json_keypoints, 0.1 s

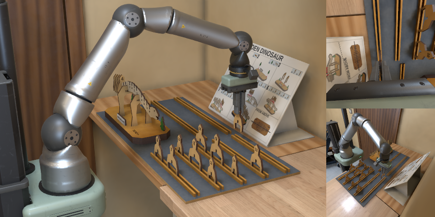R 626 -18 123, 0 1 -100, -100 -2 0, 5. Base. Camera -283 -1441 750, 38 86 -34, 91 -42 -3
{"arm": {"points": [625.9, -18.6, 243.1, 638.4, -17.6, 123.1, 613.1, -18.2, 123.1]}, "base": [0.0, 0.0, 0.000]}

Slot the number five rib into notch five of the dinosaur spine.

{"arm": {"points": [608.1, 9.8, 270.1, 618.0, 11.9, 150.1, 597.9, 9.1, 150.1]}, "base": [0.1, -0.1, 0.000]}
